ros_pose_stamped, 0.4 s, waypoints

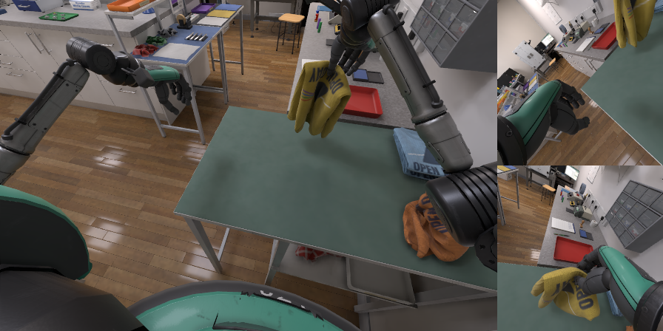R 646 -52 1177, 20 15 -97, 92 -36 14, 1, tips 15 41 123, 21 58 125, 4 57 125, -12 52 122, -28 54 110. L 498 330 1103, 16 -6 -98, -93 32 -18, 27, tips 15 -26 125, 21 -67 125, 4 -68 125, -13 -68 121, -28 -70 109. Base. Head 15 50. Camera 83 20 1430, 61 17 -78, 26 -97 -1
right_pose: {position: {x: 0.6463, y: -0.0524, z: 1.1775}, orientation: {x: -0.816, y: -0.564, z: -0.127, w: 0.003}}
right_gripper: {position: 0.0011}
right_thumb: {thumb_x: 0.0145, thumb_y: 0.0414, thumb_z: 0.1226}
right_index: {index_x: 0.0210, index_y: 0.0576, index_z: 0.1251}
right_middle: {middle_x: 0.0036, middle_y: 0.0574, middle_z: 0.1249}
right_ring: {ring_x: -0.0122, ring_y: 0.0521, ring_z: 0.1220}
right_little: {little_x: -0.0275, little_y: 0.0537, little_z: 0.1096}
left_pose: {position: {x: 0.4983, y: 0.3298, z: 1.1026}, orientation: {x: -0.577, y: 0.812, z: -0.073, w: 0.049}}
left_gripper: {position: 0.0266}
left_thumb: {thumb_x: 0.0152, thumb_y: -0.0258, thumb_z: 0.1246}
left_index: {index_x: 0.0212, index_y: -0.0670, index_z: 0.1253}
left_middle: {middle_x: 0.0039, middle_y: -0.0677, middle_z: 0.1250}
left_ring: {ring_x: -0.0127, ring_y: -0.0680, ring_z: 0.1215}
left_little: {little_x: -0.0276, little_y: -0.0697, little_z: 0.1092}
base: {forward: 0.0000, left: 0.0000, turn_left: 0.000}
head: {pan: 0.263, tilt: 0.872}

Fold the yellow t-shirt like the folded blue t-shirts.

right_pose: {position: {x: 0.6560, y: -0.0748, z: 1.1886}, orientation: {x: -0.853, y: -0.494, z: -0.163, w: 0.041}}
right_gripper: {position: 0.0000}
right_thumb: {thumb_x: 0.0182, thumb_y: 0.0661, thumb_z: 0.1105}
right_index: {index_x: 0.0204, index_y: 0.0421, index_z: 0.1190}
right_middle: {middle_x: 0.0046, middle_y: 0.0498, middle_z: 0.1217}
right_ring: {ring_x: -0.0121, ring_y: 0.0523, ring_z: 0.1217}
right_little: {little_x: -0.0275, little_y: 0.0536, little_z: 0.1097}
left_pose: {position: {x: 0.4990, y: 0.3300, z: 1.1031}, orientation: {x: -0.577, y: 0.812, z: -0.073, w: 0.049}}
left_gripper: {position: 0.0270}
left_thumb: {thumb_x: 0.0150, thumb_y: -0.0255, thumb_z: 0.1248}
left_middle: {middle_x: 0.0039, middle_y: -0.0676, middle_z: 0.1249}
left_ring: {ring_x: -0.0127, ring_y: -0.0674, ring_z: 0.1215}
left_little: {little_x: -0.0274, little_y: -0.0692, little_z: 0.1093}
base: {forward: 0.0001, left: -0.0001, turn_left: 0.000}
